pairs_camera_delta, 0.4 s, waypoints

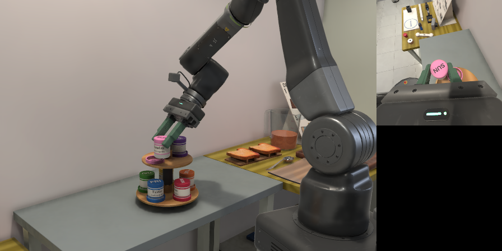R -68 39 1124, -59 78 -22, -57 -21 79, 41. Camera 1309, 1 -97 -24

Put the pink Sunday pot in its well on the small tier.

position x=-4 y=+2 z=+8 rotation rx=+0.0 ry=-0.5 rz=-0.2 grip=-3
